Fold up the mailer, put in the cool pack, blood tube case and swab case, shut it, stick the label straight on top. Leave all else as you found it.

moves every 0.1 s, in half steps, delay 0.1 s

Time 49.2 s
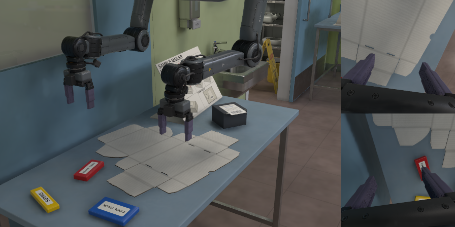C521 R414627600500600500583500444094e462582676 L501645566500600500583500444094e570587624

hold
L499500497
L490496489495504502500
L475488473485510504500
L459480455477516507500
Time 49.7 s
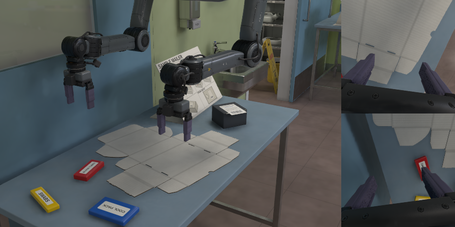C521 R414627600500600500583500444094e462582676 L499644564499600497581499442094e570587624

L445470444471522511500e505490445
L432464442467528514500e508486431
L426464446466534515500e509480423
L425466457470538517500e510474416
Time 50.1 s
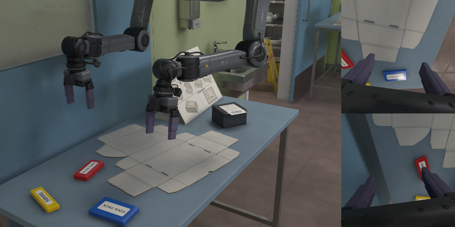C521 R414627600500600500583500444094e462582676 L486637552489596475570490429094e571584612

L435472468475542515500e512466411
L456484482484544510500e515458410
L485498495496544505500e519452412
L520514500505540498500e522446413
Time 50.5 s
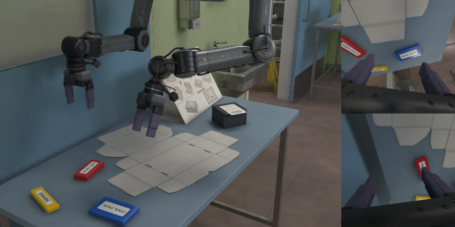C521 R414627600500600500583500444094e462582676 L474632546471590467545482413094e574577592

L555522499514532489500e526442420
L588526496520524481500e525438428
L610524491523516473500e525438437
L622516488523506469500e523442447
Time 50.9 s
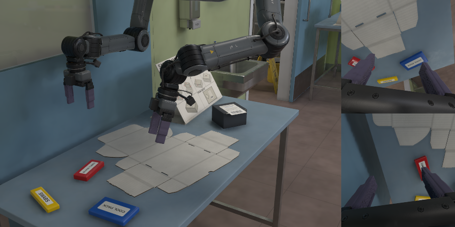C521 R414627600500600500583500444094e462582676 L488637545474595482524489403094e580565575

L622506488522500471500e520450456
L611500489519496473500e518458466
L589496493515494476500e512466475
L560496495510494483500e505478485
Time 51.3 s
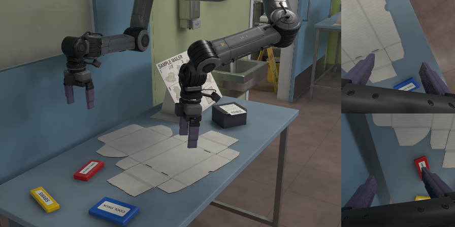C521 R414627600500600500583500444094e462582676 L513638543494600497523498403094e585554565

L529498498e502490492
hold
L502500501501500498500
hold
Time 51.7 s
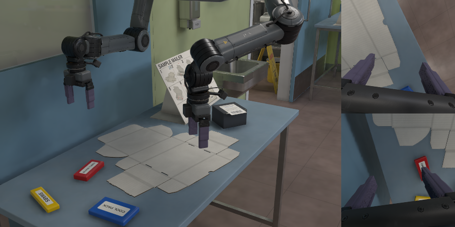C521 R414627600500600500583500444094e462582676 L519638542500600500525500403094e586551563

hold
hold
R504502500500502500500
R514504502502504501500
R525508503503508503500
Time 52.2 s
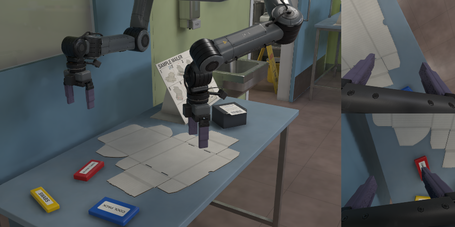C521 R414627600500600500582500443094e462582677 L519638542500600500525500403094e586551563

R536512503503512503500
R546516506503516503500e519508520
R556518508502518505500e523510526
R568520510502520505500e523510531
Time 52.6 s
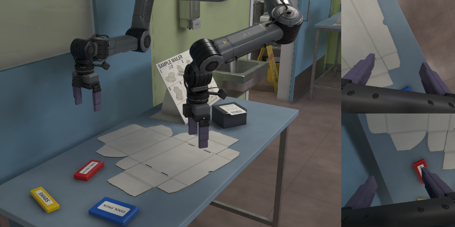C521 R422629601497600502577504436094e464584680 L519638542500600500525500403094e586550563

R578520512500522504500e524512533
R588522514500522504500e527512537
R596522520500524504500e528510539
R604520524499526502500e529508542
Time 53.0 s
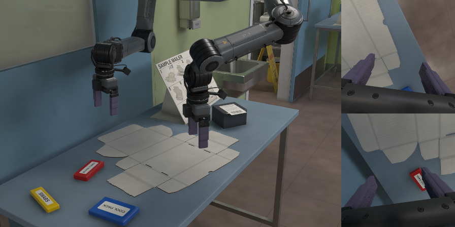C521 R439634603493600504565507425094e469586688 L519638542500600500525500403094e586551563

R607518525497526501500e529506542
R610514529496524498500e532506541
R611510531495524496500e532504541
R606508533495524496500e531502538
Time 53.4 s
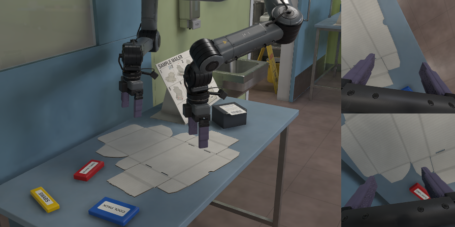C521 R463638609493600503550506414094e475588697 L519638542500600500525500403094e586550563

R600504535497522497500e527500537
R592500534498520495500e524500533
R581498531496518494500e523500531
R567498527498516495500e521498525
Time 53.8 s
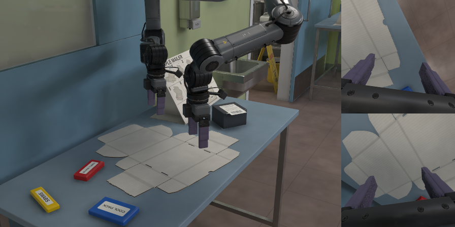C521 R485639617496600501535503406094e480588705 L519638542500600500525500403094e586550563

R553498523500512496500e518498519
R539498516500508496500
R522498510
R509498504499502497500
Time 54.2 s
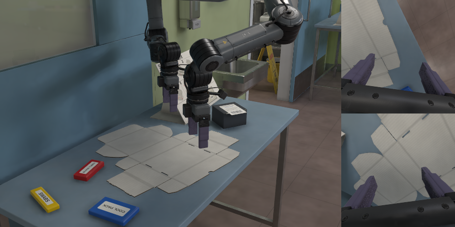C521 R497638622499600500525500403094e484588709 L519638542500600500525500403094e586551563

hold
hold
hold
B500501498
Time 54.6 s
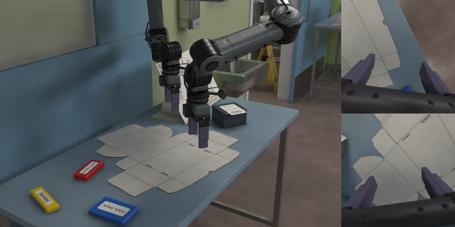C521 R499638622500600500524500403094e484587710 L519638542500600500525500403094e586551563

B499504493
B497509484
B495515474
B493520465
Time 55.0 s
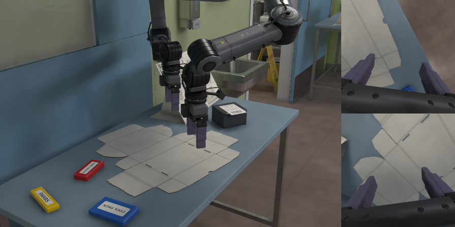C521 R499638623500600500521500402094e487587711 L517638542500600500521500402094e585551561

B492525457
R500500500 B492530450
B491534443
B490537436
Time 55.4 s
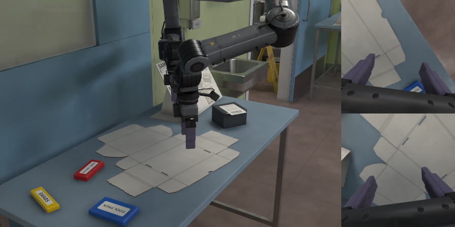C521 R504638624500600500507500400094e502587713 L510638542500600500508500400094e581551552

B489539431
B488542427
B488545424
B488546422
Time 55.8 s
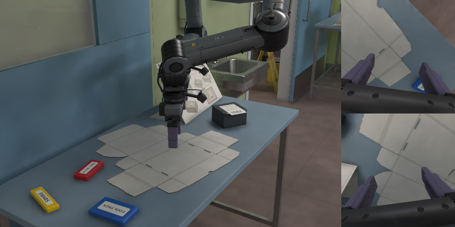C521 R511638626500600500486500401094e528587713 L499638544500600500486500401094e571551539

B488546420
B488546420
B488546421
B488545423
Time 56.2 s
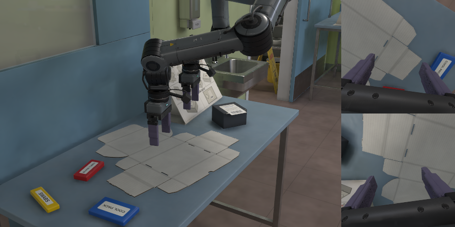C521 R519638625500600499462500408094e556587705 L487638549500600500462500407094e556551527

B488543426
B489540430
B490537435
B491534441
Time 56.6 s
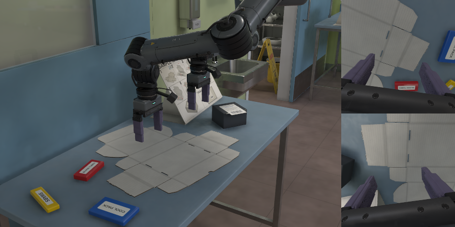C521 R526638623500600499442500418094e581587692 L478638555500600500442500418094e539551518

B491530449
B492526456
B493521463
B495516472
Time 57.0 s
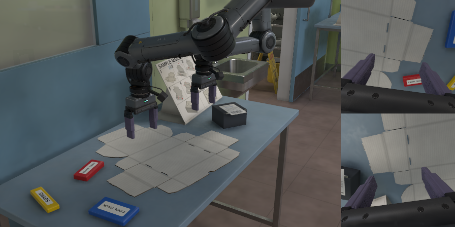C521 R530638620500600499430500428094e596587680 L473638561500600500431500428094e527551515

B497511481
B498506490
hold
hold
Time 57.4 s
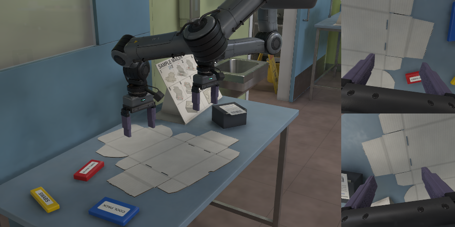C521 R531638619500600500427500432094e601587674 L471638563500600500427500431094e522551514

hold
hold
L500500500
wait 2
R500504500 L500504500
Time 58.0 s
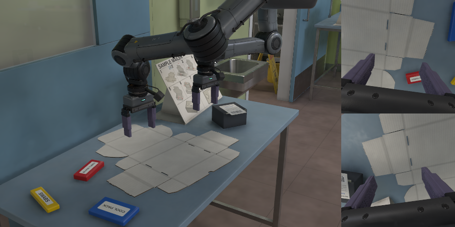C521 R531638619500600500427500432094e601587674 L471638563500600500427500431094e522551514

R500518500e500518500 L500518500e500518500
R500534500e500536500 L500534500e500536500
R502544501e500544500 L503546499e500544500
R500546500e499542502 L500546500e500542500
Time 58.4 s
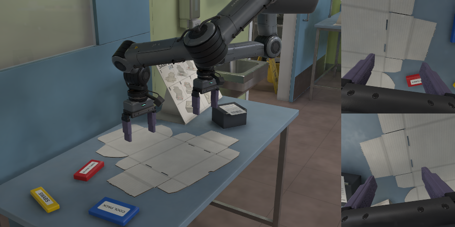C521 R531643619500600500427500432094e601591675 L471643563500600500427500431094e522555514

R500544500e499542502 L500542500e500542500
R500530500e502538496 L500530500e499536497
R500512500 Le499518497
hold
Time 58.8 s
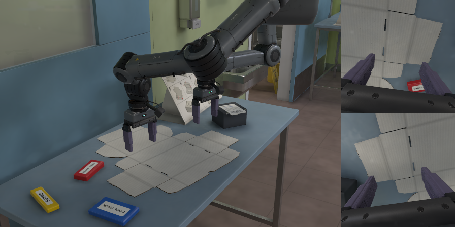C521 R531651619500600500427500432094e601600675 L471651563500600500427500431094e522564514

hold
hold
hold
R506530492500496500460 L515526487500496500460e509498486
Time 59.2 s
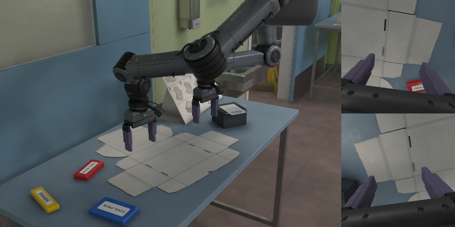C521 R531651619500600500427500432094e601601674 L471651563500600500427500431094e522564514

R513560486500492500460 L527552475500494500460e516502479
R511572490500494500460 L521570479500496500460e517514492
R503574497 L508578493
R497574503 L499582502500500500465
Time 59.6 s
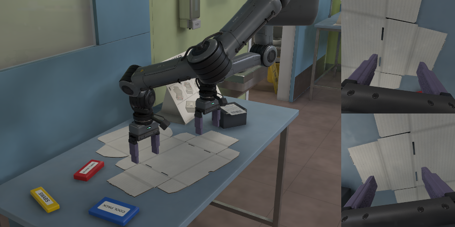C521 R533664617500600500430500429087e598601678 L475663559500600500429500429076e524565512

R499572502500500500468 L500576500
R501552498 L501556498
R500530500 L501532498
R500518500 L500518500
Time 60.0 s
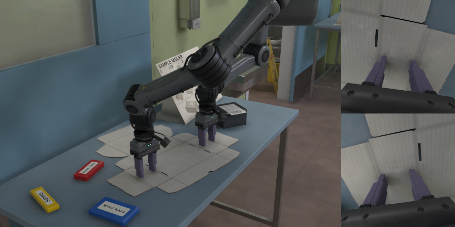C521 R533677617500600500430501429048e591601682 L475677559501600500429500429048e525571518

R500512500 L499512502
R502514501 L500512500
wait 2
R502510501 L502510501
R503506499 L503506497
